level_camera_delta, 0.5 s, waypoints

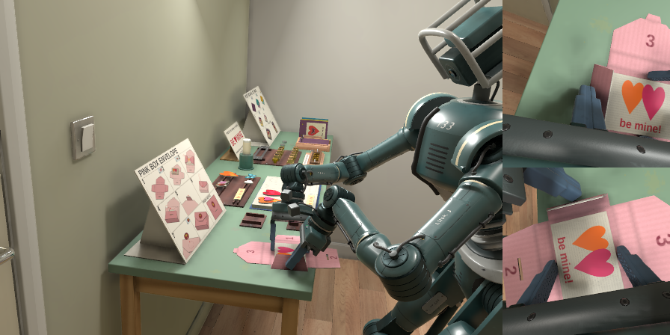R 131 580 1174, -3 86 -51, -100 0 7, 85. L 125 573 1072, -50 86 4, 8 0 100, 0. Base. Camera 597, 1 29 96, 100 -4 0

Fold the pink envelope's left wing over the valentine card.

R500507500501500499501 L498508494500500500500 B500500500
